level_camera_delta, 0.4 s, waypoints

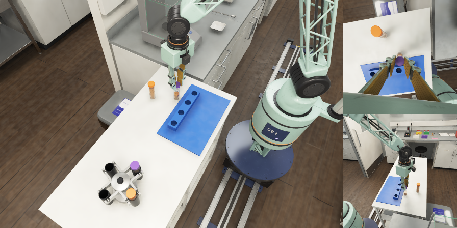R 25 858 760, 0 100 0, 74 0 67, 32. Base. Camera 982, 0 83 56, 100 0 0

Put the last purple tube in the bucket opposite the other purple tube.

R496436492500500500490 B500500500
